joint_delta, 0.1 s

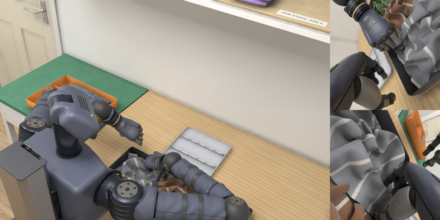R joints 86 59 -100 136 68 -39 -19, 395 -90 19, 39 5 -92, -8 100 2, 30, tips 14 15 124, 15 76 125, 6 44 74, -10 40 66, -22 39 59. L joints 72 44 -68 138 59 -69 -4, 415 44 101, 50 4 -87, -7 100 0, 19, tips 15 -23 125, 15 -71 125, 6 -43 74, -10 -40 66, -22 -39 59. Torso joints 545. Camera -437 -707 1183, 64 45 -62, 61 -79 5

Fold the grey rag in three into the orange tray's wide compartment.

R499504498499504504493495t501503500i500496500m501500500r500500499l500500500 L500500500499500500500499t500500500i500500500m500500500r500500500l500500501
